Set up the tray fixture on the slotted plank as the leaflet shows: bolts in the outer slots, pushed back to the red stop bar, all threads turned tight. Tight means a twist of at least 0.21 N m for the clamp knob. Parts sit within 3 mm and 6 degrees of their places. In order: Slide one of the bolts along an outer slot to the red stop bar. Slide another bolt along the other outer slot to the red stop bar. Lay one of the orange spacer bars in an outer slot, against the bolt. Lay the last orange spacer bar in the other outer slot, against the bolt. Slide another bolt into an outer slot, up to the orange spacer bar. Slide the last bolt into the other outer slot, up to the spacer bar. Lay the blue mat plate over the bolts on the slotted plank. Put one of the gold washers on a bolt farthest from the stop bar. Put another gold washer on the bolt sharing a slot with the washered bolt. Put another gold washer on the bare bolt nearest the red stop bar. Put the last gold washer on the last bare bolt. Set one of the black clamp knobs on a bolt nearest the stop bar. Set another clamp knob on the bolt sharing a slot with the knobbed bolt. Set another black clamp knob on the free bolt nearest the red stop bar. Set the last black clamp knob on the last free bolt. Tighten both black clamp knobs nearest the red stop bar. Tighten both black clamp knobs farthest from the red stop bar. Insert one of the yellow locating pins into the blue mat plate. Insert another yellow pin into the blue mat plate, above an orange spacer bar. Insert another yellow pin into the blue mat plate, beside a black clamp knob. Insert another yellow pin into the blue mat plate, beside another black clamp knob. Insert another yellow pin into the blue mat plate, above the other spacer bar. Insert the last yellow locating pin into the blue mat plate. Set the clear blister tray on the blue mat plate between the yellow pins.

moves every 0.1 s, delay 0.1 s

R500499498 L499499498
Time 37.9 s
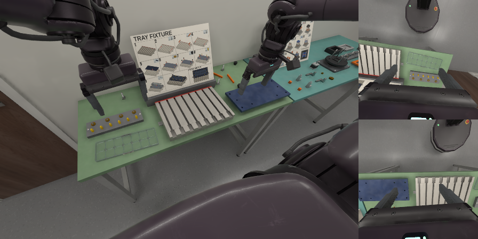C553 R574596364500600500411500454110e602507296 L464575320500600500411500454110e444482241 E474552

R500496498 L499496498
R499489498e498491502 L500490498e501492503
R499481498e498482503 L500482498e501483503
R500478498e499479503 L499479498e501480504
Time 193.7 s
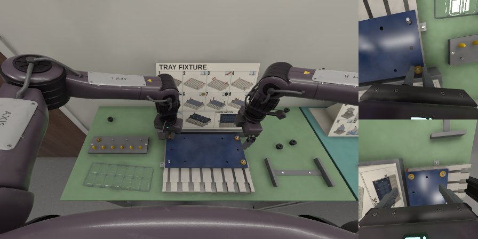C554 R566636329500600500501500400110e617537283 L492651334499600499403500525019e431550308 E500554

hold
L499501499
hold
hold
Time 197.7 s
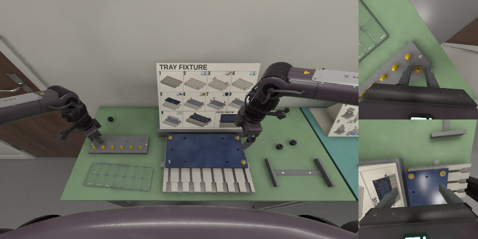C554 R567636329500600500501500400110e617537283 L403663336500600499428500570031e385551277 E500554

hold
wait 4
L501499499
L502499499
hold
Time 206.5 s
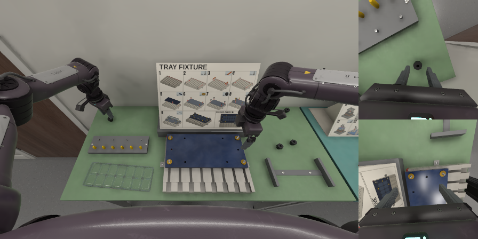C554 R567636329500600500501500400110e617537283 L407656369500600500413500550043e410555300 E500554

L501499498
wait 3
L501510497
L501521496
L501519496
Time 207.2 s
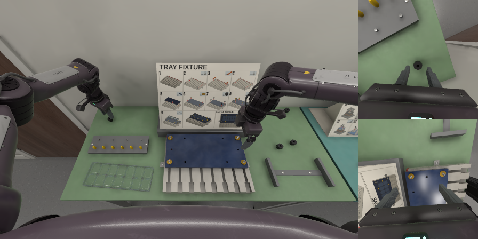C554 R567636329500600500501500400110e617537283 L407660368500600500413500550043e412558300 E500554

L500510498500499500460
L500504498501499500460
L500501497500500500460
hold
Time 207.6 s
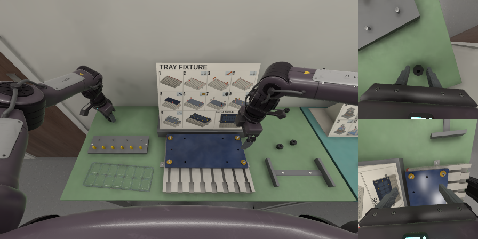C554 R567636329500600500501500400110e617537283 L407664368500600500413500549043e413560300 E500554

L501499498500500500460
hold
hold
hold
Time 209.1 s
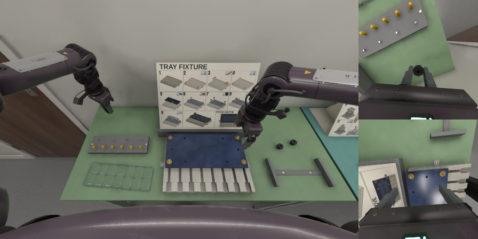C554 R567635329500600500501500400110e617537283 L419641364500600500413500549026e403544295 E500554

L553497477
L553498477e507498505
L553498478e512497508
L554498478
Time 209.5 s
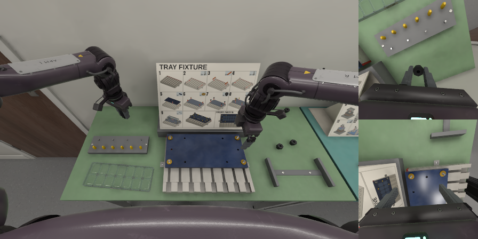C554 R567636329500600500501500400110e617537283 L443640354500600500413500549026e405543296 E500554

L554499477
L554498477e522501513
L553498478e530493515
L553499478e533496515
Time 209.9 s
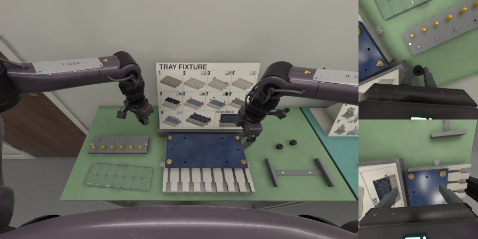C554 R567636329500600500501500400110e617537283 L467640345500600500413500549026e414543302 E500554

L552499478e531500513
L550499478e534501512
L540498482e531496509
L529498487e525495506
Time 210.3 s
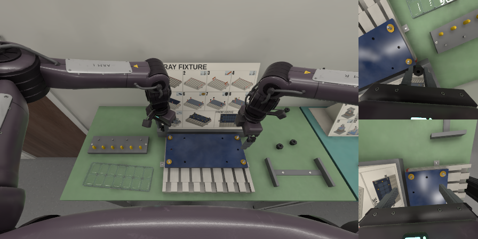C554 R566635329500600500501500400110e617537283 L489639337500600500413500549026e427541307 E500554

L514499493
L503499497
hold
hold
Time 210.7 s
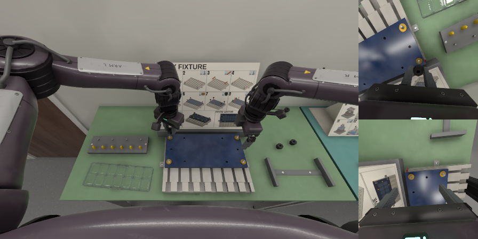C554 R566635329500600500501500400110e617537283 L493639335500600500413500549026e430541307 E500554

hold
hold
L499500499
hold
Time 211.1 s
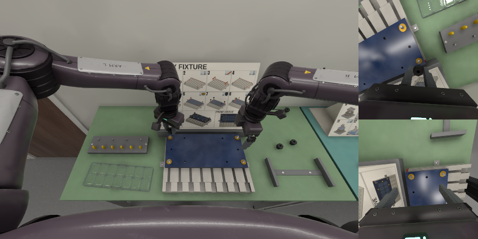C554 R566635329500600500501500400110e617537283 L493639335500600499413500549026e430541308 E500554

hold
L498499499
hold
hold
L498505497
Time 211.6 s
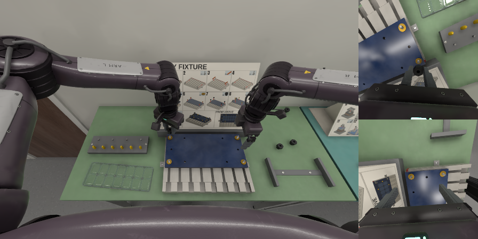C554 R566635329500600500501500400110e617537283 L492639335500600499413501549026e430541307 E500554

L497511495
L497514496
L498512498
L499510499
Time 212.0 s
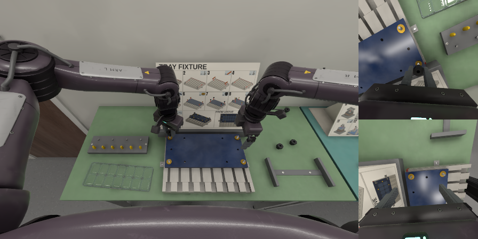C554 R566635329500600500501500400110e617537283 L492644334500600499413500549026e430544308 E500554

L499507499
L499503499
hold
hold
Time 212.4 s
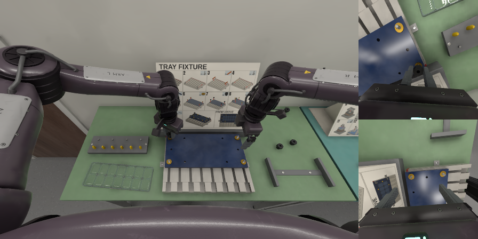C554 R566635329500600500501500400110e617537283 L492647334500600499413500549026e430545308 E500554

L499503499
L499506499500500500511
hold
hold
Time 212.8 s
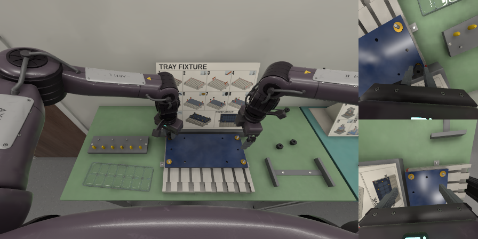C554 R566635329500600500501500400110e617537283 L492648334500600499413500549026e431546308 E500554

L499499499
hold
hold
R502499499500500500460 L499498499
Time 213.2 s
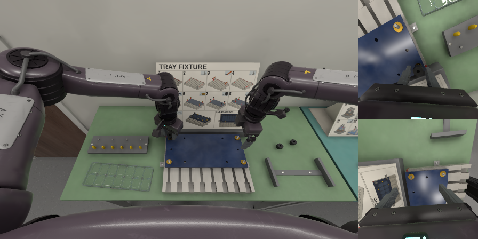C554 R567635329500600500501500400110e617537283 L492648334500600499413500549037e430546308 E500554

R515500499500501500460 L497488499
R530501499500502500460 L493478500
R543502498500503500500 L481478504e485483495
R552503498501503500460 L468483507
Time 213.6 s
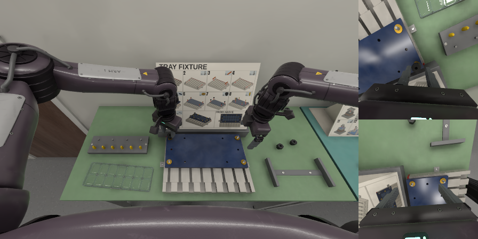C554 R579636329500600499498499400092e622538276 L488641335500600500413500549037e426541307 E500554

R555503499501503500460 L458488509
R554503499500503499466e510505481 L453493510
R554503499500503499500e508502483 L452496511
R554505499500503499500 L453497511
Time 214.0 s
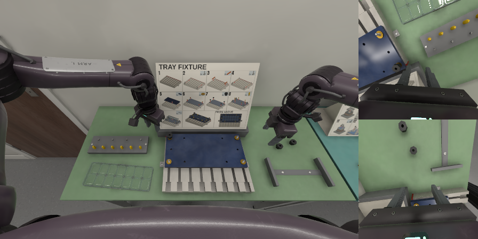C554 R604638329499600500494500400054e629541265 L468638340500600499413501549037e413538301 E500554

R550510499500504499500 L454496510
R544516498500505500500e501511499 L454496510
R529523499500507500500e501514502 L455496511
R516528499500509499500 L457496510
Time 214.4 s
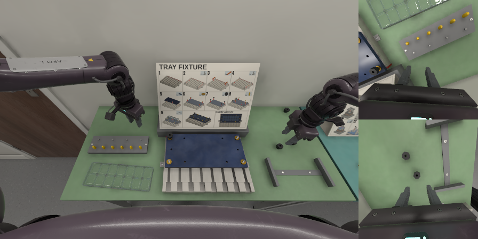C554 R623646329499600499486499401044e630546262 L448636345500600499413501549037e402537294 E500554

R506527500501509499500 L466497507e492495493
R500523499501507499500 L476498505e496496496
R499514498500504500500 L488498502
L496499499
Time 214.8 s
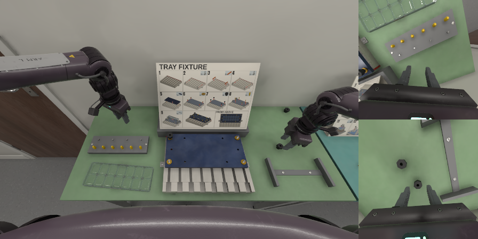C554 R625656329500600499475499403044e629548265 L438635347500600499413501549037e399536291 E500554

hold
hold
R498511500501500499500
R498521501
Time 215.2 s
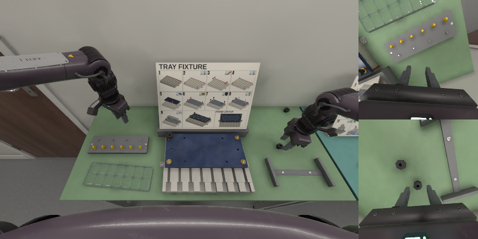C554 R624658330500600500475500403044e629549266 L438635348500600499413500549037e399536291 E500554

R498519500
R499511500500500500460
R499504499500500500460
R499500498500500500460
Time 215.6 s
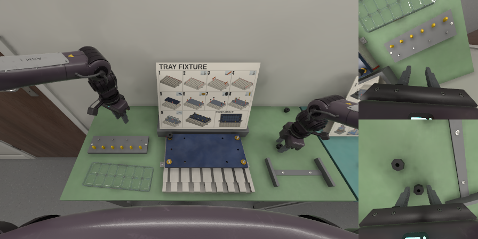C554 R624664330500600500475500403039e627551268 L438635347500600499413500549037e399536291 E500554

R499498498501500500461
hold
hold
hold
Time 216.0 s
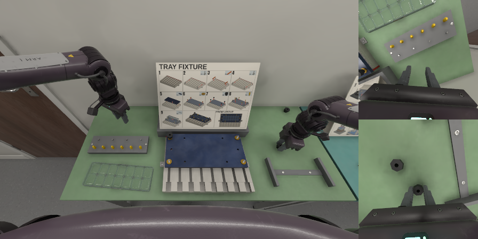C554 R624664330500600500475500403025e628551268 L438635347500600499413500549037e399536291 E500554

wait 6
R499499500
hold
hold
hold
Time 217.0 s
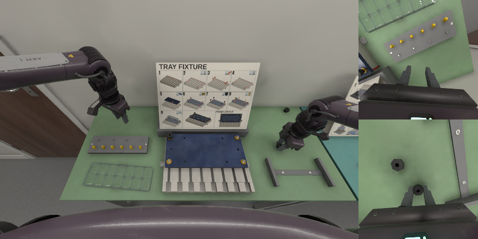C554 R624664330500600500475500403025e627551268 L438635347500600499413500549037e399536291 E500554

R500483499
R499467499
R497460498
R494459497
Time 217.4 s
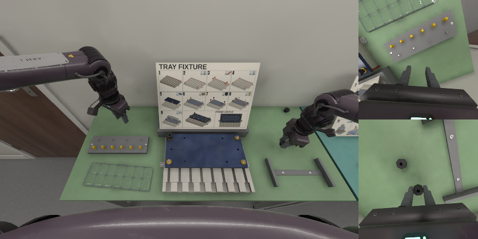C554 R624653330500600501475501403025e630548263 L438635347500600499413500549037e399536291 E500554

R481463496
R466471494
R453483491e497494506
R444493490e494494514 L498500499
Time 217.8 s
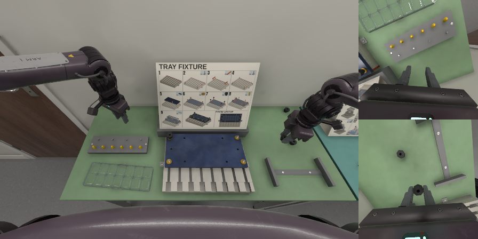C554 R610641328500600501475501403025e630546261 L438636348500600499413500549037e399536291 E500554

R440498489
R440499488
R441499488
R441499489
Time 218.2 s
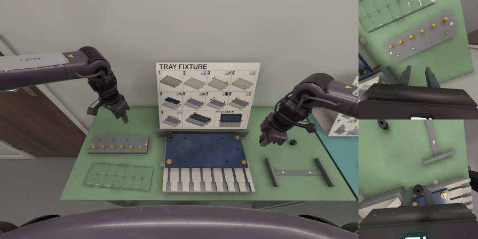C554 R585640323501600501475501403025e627545269 L438635347500600499413500549037e399536291 E500554

R440499489e481494535
R440499489
R441499489
R441499488
